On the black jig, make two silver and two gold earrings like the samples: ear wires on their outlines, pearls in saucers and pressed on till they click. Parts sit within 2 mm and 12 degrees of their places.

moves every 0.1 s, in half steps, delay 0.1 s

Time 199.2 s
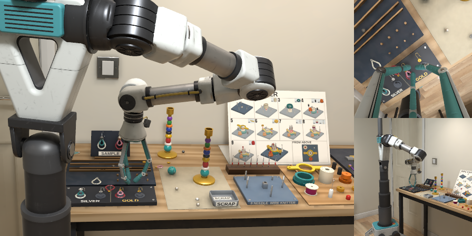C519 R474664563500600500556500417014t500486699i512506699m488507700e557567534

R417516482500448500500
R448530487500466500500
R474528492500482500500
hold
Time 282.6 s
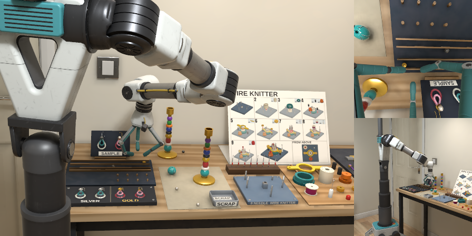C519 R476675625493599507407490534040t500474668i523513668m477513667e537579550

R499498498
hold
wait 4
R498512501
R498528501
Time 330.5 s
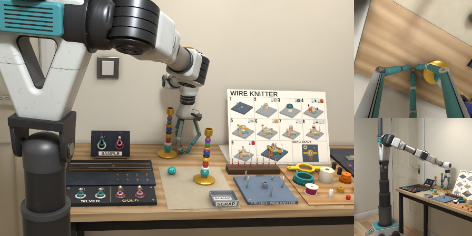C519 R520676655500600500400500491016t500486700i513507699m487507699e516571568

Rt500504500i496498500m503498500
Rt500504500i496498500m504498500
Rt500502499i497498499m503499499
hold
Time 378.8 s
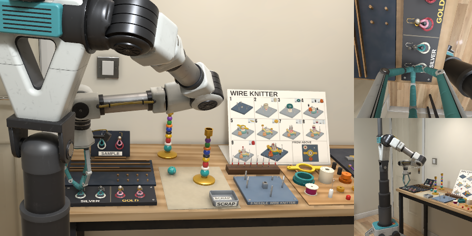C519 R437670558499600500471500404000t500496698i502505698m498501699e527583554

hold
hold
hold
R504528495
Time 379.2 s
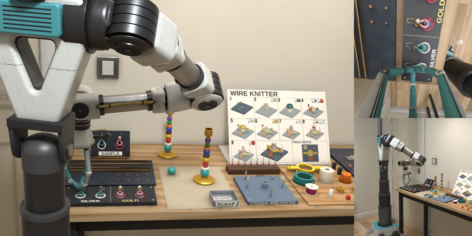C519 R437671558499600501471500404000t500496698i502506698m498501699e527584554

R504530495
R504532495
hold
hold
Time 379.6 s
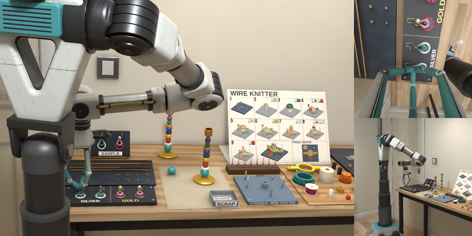C519 R437671558499600501471501404000t500496698i501506698m496502698e527584554

R504536495m512494497
R504538495
hold
hold
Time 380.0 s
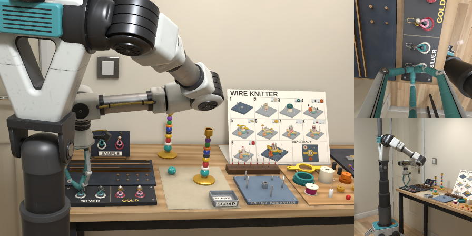C519 R437671558499600501471501404000t500497698i501506698m496501698e527584554

hold
R504524495
R504508495
R504492495
R504476495499502498500
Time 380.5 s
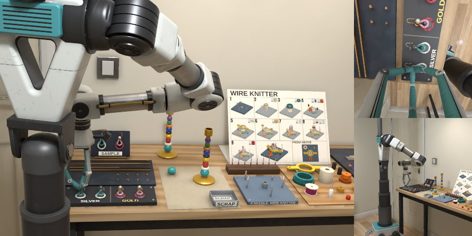C519 R437670558499600500471500404000t500495698i502506698m495501699e527584554

R503464498499510498500
R502458499499524498500
R504468502496552498500t500508497i493493496m513495494
R507482503496576498500t500509497i492492496m515494494
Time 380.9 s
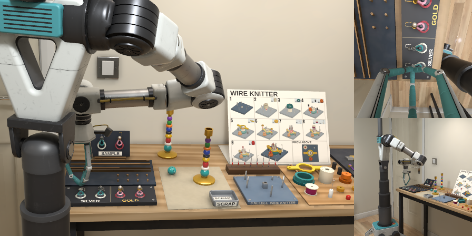C519 R438666558500600500464500407000t500496699i501505699m495501700e528582554

R507492503498568497500t500511496i490490495m516493493
Rt500512496i489489494m518492492
Rt500513495i488488493m520491491
Ri487488493
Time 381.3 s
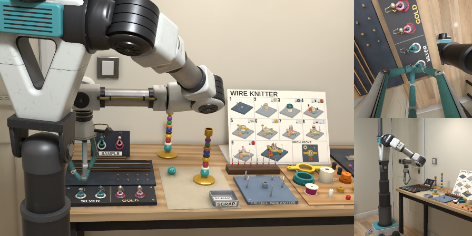C519 R439664559501600498436499423000t500496699i501505699m494501700e529585552

Rt500504499i499494499m509498497
Rt500503499i500495499m508498497
Rm508499497
R499492498500506500500
R500482500499514498500t500504498
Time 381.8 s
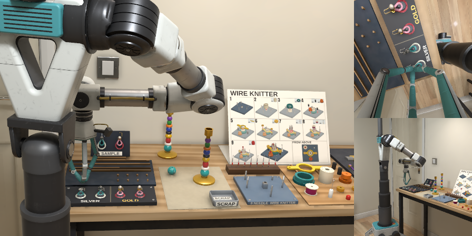C519 R439664559501600498435499424000t500495700i503505699m494502701e529585551

R501480502499536498500
R505486504498564497500
R509492507499590494500
R511496507498606492500
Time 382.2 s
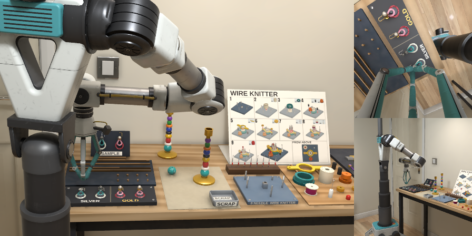C519 R440662559501600497420499440000t500495699i503505699m494502701e529586551

R512498509498614489500
R512500509498618489500t500503498
R511500507498620489500
R511500507500622488500
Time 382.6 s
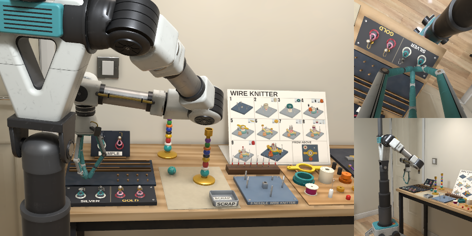C519 R442662561504600494400503497000t500494699i503504699m494502700e528592546

R513498506501622486500e497524476
R514498508501622486500e500508488
R512498509502620485500e506490506
R512500509502620485500m507499497e508486509
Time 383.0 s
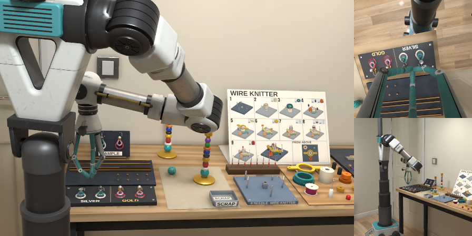C519 R444662562506599491420510559000t500494698i504504699m494502700e527596542

R512500509503620482500e508482514
R512498509503620482500e509480515
R512498509503620482500e510480513
R512498509505620481500e512476516
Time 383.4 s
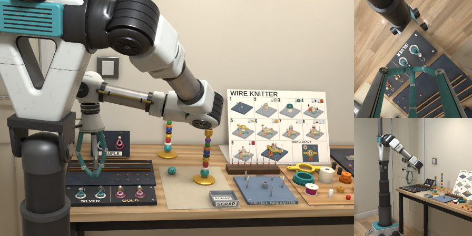C519 R447662563508599488472514595000t500494698i504504699m494502700e528594544

R512500509505618481500e508484509
R511502507505612481500e510480513
R511512503504590484500e508490505
R508526498504562488500e507498496
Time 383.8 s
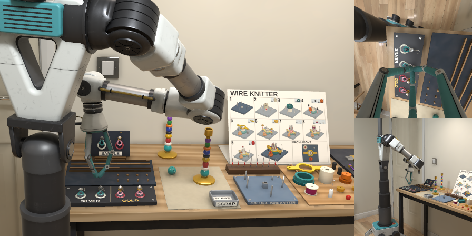C519 R449662564509598485535511593000t500494698i504504699m494502700e529591546

R506528494503534493500i498496498
R501520495501516497500
hold
Rt500503499
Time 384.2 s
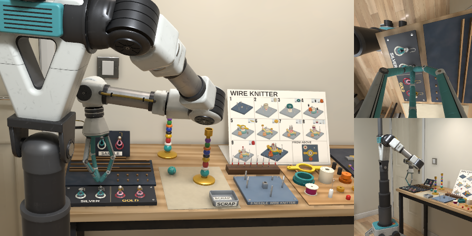C519 R450666564510598484553508584000t500494698i504504699m494502700e529591545

hold
Rt500495501i504500501m500502500
Rt500500501i500497501m502502500
Rt500500501
Rt500502500i497498500m502500500
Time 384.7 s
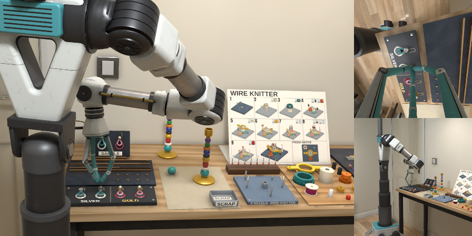C519 R450666564510598484554509584001t500492699i506503700m495504700e529592545

Rt500503500
Rt500510495i486492493m514492493
Rt500524488i468482481m532482481
Rt500524488i467482481m532482481
Rt500514494i478488489m521488489
Rt500505498i488494495m510493495
Rt500499500i495499498m503497498
R499500498t500498501i497500499m501498499
R500504500t500496501i501502500m498501500
R502508499t500495501i504504500m494503500
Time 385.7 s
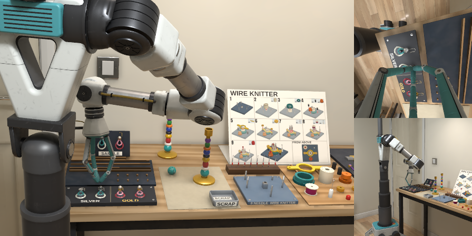C519 R450666564510598484554509584000t500493698i505502699m496503699e529592545

R502510499t500495500i504504500
R501508497t500497500
Rt500500501
hold
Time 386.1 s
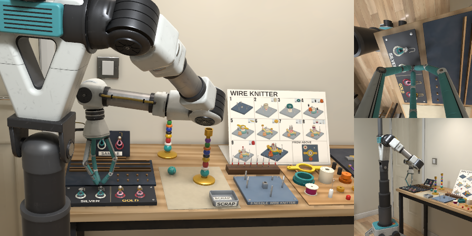C519 R451668564510598484554509584011t500488699i510506699m490506699e529592544

Ri500499500m501499500
Rt500502500i498498500m502499500
Rt500505499i496498500m503498500
Ri496498500m503498500
Rt500505500i496498500m504498500
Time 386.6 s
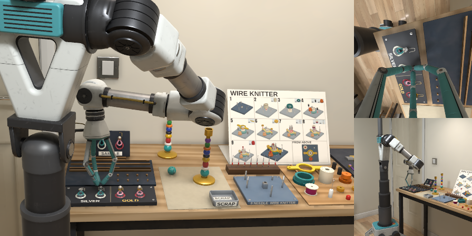C519 R451668564510598484554509584006t500491699i508505699m491505699e529592544

Rt500504500i496497500m504498500
Rt500504500m504498500
Rt500502499i497498499m503498499
Rt500505498i493496497m506496497
Ri493495497
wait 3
Ri494496497
Rt500503499i496498498m503498499
Rt500499500i500500499m500500499
Rt500497500i502501500m498501500
hold
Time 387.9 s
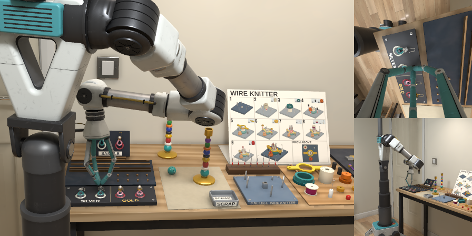C519 R451668564510598484554509584001t500493699i506504700m494504699e529592544

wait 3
R499500498
R499502498503498501500
R500504496504496502500
R500506496505494504500
R500508496
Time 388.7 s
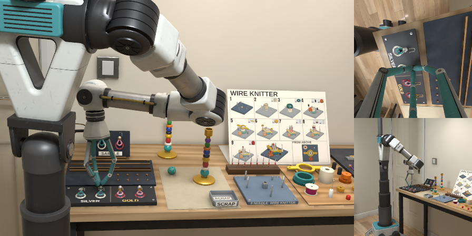C519 R451669564509598485553508585003t500492699i507504700m493504699e530592544

R500512496504496502500
R500512496
hold
R498504497
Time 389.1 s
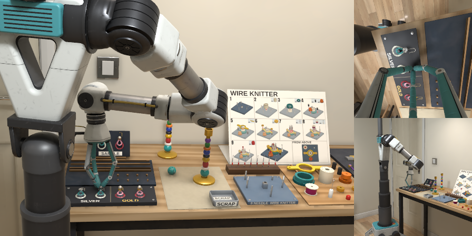C519 R451671564508599487551507586003t500492699i507504700m493504699e531592543

R495502499
R491500496i501500500
R488500496
hold
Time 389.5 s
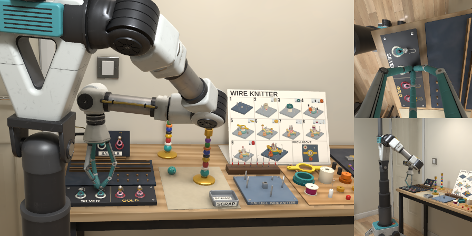C519 R451671564508599487551507586004t500492699i507504700m493504699e531593542

R492500498
hold
hold
hold
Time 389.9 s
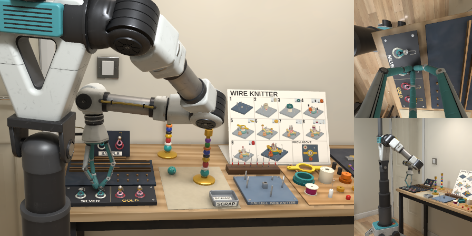C519 R450671563508599487551507586004t500492699i507504700m492504699e530593543

hold
hold
R493498497
R490498494m501500500
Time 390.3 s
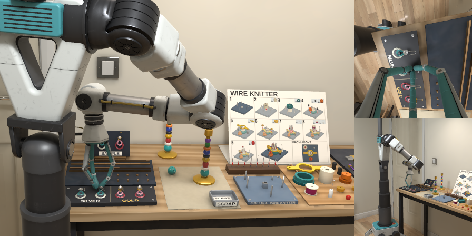C519 R450671563508599487551507586004t500492699i508504700m492504699e530593543

R487498494
R485498495
R485498495
R485498495
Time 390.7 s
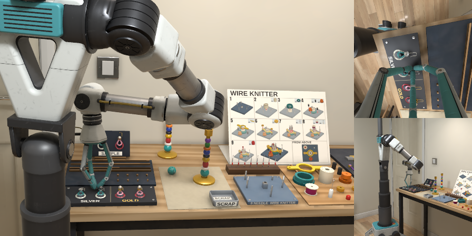C519 R448671563508599487551507586004t500492699i508504700m493504699e529594543

R485498495m501500501
R485500495
R485500495
R485500495
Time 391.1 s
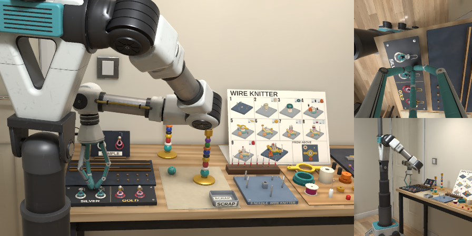C519 R446671562508599487551507586004t500492699i508504700m492504700e527595544

hold
R492500495m501500499
R495496496
R495490496i499500500m501501499
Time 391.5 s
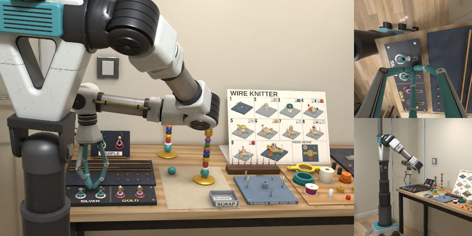C519 R445671562508599487551507586004t500492699i508504700m493504700e526595544

R496484498500496500500
R499480498501492502500t500497500i502501500m498502500
R502484499502484503500t500493500i506504500m493503500
R503488498504478507500
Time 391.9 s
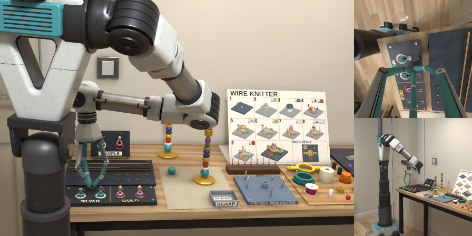C519 R445669562508599487548507587006t500490699i508505700m493505699e526595544

R505494497505474509500
R506496499507472508500
R508498498507470508500
R505496497506470506500e527480498
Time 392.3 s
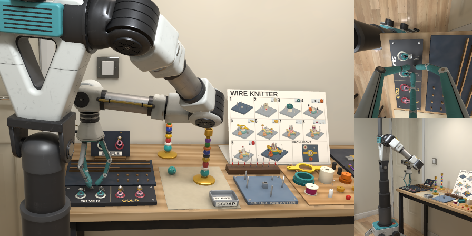C519 R446668562505599491536506593018t500485699i513508700m487508699e529593544

R507498496506470506500
R506496499506470506500
R506498499507470508500
R506498499507470508500
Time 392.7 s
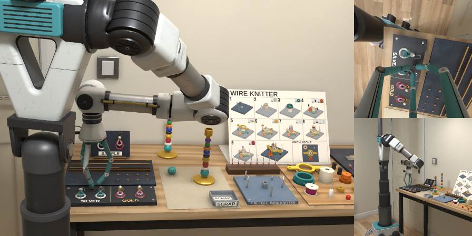C519 R447668562503600495519504598018t500485699i513508700m487508699e532591543

R507498496508470505500
R505498497508472505500
hold
hold
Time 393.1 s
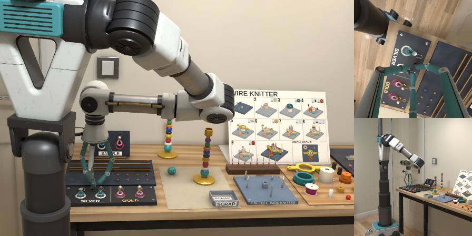C519 R448668562500600499504501600018t500485699i513508700m487508699e536589542

R499498498500496500500
hold
hold
hold
hold
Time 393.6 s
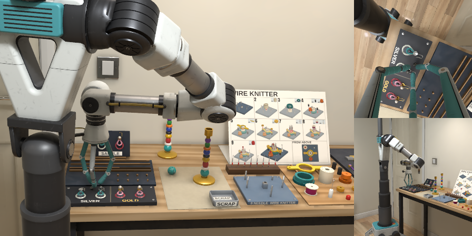C519 R448668562500600500501500600018t500485699i513508700m487508699e536588542

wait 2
R488502500
R482508501
R479514501
R484520500
R490522499
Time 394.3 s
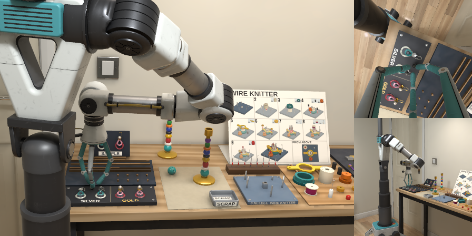C519 R446669562500600499501501600018t500485699i513508700m487508699e535589543

R495524499
hold
hold
hold
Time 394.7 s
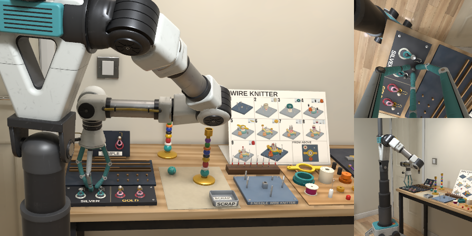C519 R445673563500600499501501600017t500485699i513508700m487508699e533591542

Rt500503500i498498500m502499500
Rt500505500i496497500m504498500
Rt500505500
Rt500505500i496498500m504498500
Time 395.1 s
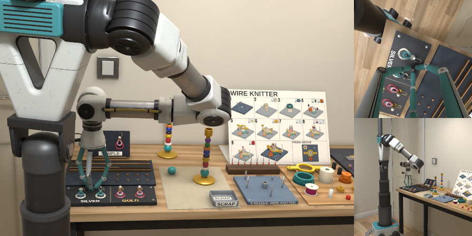C519 R445673563500600500501500600011t500489699i511506699m489506699e533591542

Rt500501500i500499500m499500500
R499502498t500502499i496498499m503498499
hold
Rt500503499i496497499m505497499
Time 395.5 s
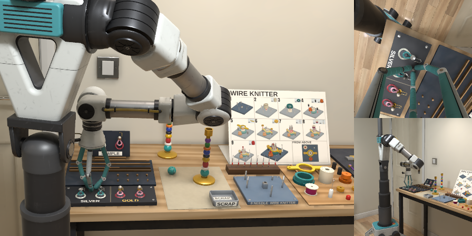C519 R445673563500600500501500600009t500490699i510506699m490506699e533591542

Rm504498499
hold
hold
R499496498501498497500
R499492498502498496500
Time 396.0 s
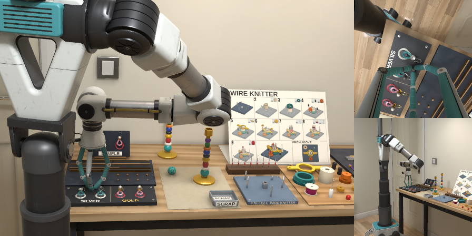C519 R445673563500600500501500600009t500490699i510506699m490506699e533591542

R497492499503498493500
R496492500505498492500
R497494502504498491500i495499498
R497496502504496491500
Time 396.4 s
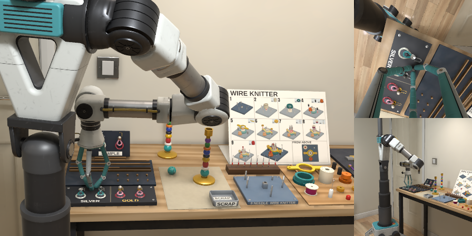C519 R445672563503600501500499600009t500490699i510505700m490506699e532591543

R497498502504496491500
R498500501504498488500e484500516
R498500501504498488500
R498498501504498488500i497497499
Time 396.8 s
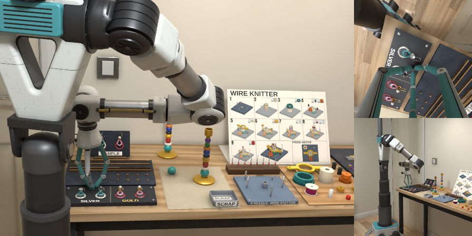C519 R446672563508600504498497600009t500490699i509506699m490506700e529592545

R496498500504496491500
R498498501504498491500
R496502500504498491500
R497506499
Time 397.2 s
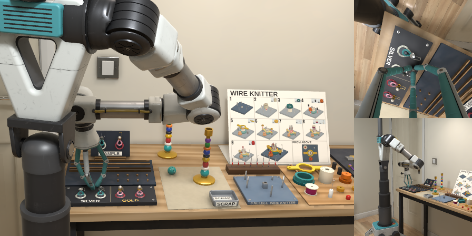C519 R446672564514599506496495600009t500490699i510505699m490506700e526592547

R497506499
Ri497499499m503498499
Rt500501500i499500500m501499500
Rt500499500i501501500m499500500
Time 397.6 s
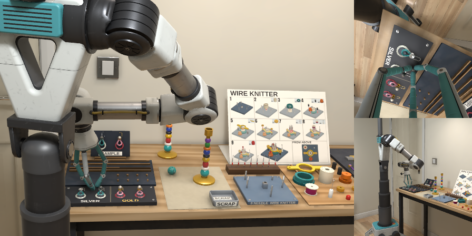C519 R446672564516599507496494600009t500490699i509505699m490506700e524593548

Rt500498500i502501500m499501500
Rt500497500m498501500
Rt500497500i503502501m498501500
Ri503502501
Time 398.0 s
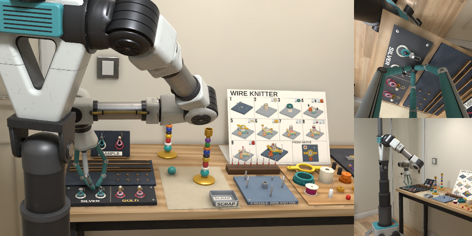C519 R446673564516599507496494600011t500489699i510506699m488507700e524593548

Rt500497500i504502501m500500499
hold
Rt500498501i505503502
hold
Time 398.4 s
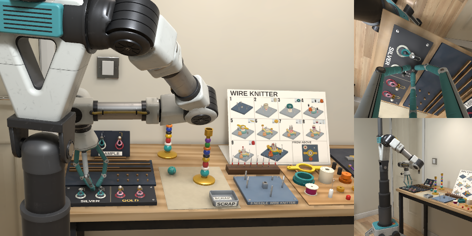C519 R446673564516598507496494600014t500487699i510506698m488507699e524593548

Ri505503502
Rt500498501i506503502m500500501
hold
hold
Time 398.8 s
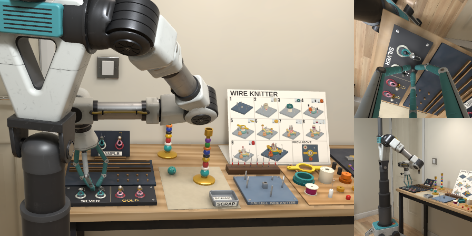C519 R446672564516599507496494600015t500487699i511507699m488507700e524593548

R496492498i506503502
R495482496t500502500i501500501m503498499
R496478498499502505500t500506500i497498501m505497500
R500478500496502512500i494497499
R508484502490506522500t500506500i494497499m504498500
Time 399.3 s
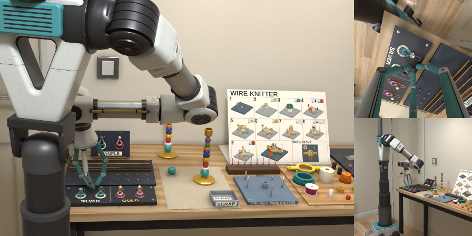C519 R446671564515599506496494600012t500488700i513507700m490506699e525592548

R513488506487508529500t500506500i494497500m505497500
R516492507484508535500t500505500i495497500m505497500
R516496507483508538500i495497500
R516498507481506539500t500505498i495497498m505497498
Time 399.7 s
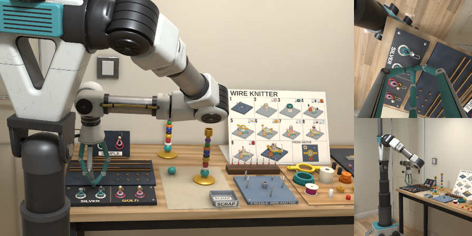C519 R446669564502600500500500600000t500495700i506504700m495504700e533589544

R514500508480504537500t500507497i493496497m508495496
R514500508479502538500m507495497
R512502509479500538500m507495497e554464465
R514502508480500537500
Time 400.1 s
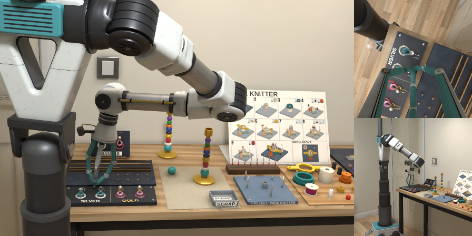C519 R448669565482598489501511599000t500496700i505504700m495503700e544585537

R512502509482500536500
R511502507485500533500
R508502505488500526500m507496497
R504500502491500517500
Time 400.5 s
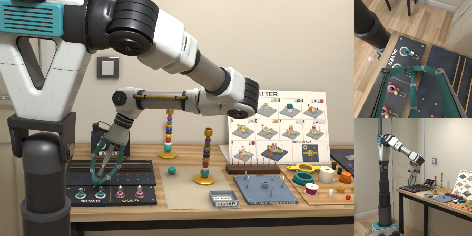C519 R449669566463590479497522598000t500496700i505504700m495503700e550580532

hold
hold
R497498499t500505498
hold
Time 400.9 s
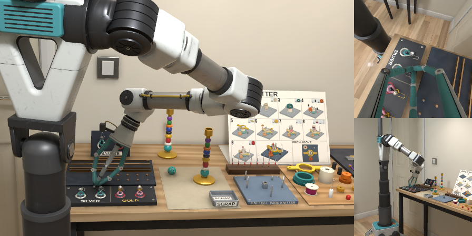C519 R449669566456587476496525597000t500496700i505504700m495504700e551580531

Rm506496497
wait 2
R495504496
R494508494
R493512492
R494510494
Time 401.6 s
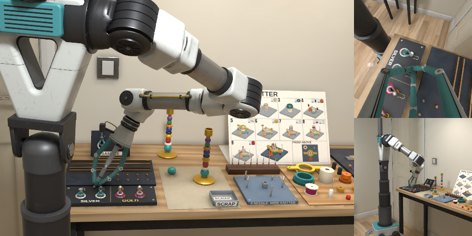C519 R449670566456587476496525597000t500496700i505504700m495504700e551580531

R495506496
Rt500505498
R496502498t500506498i493496497m507496497
Rt500507497i492495496m508495496
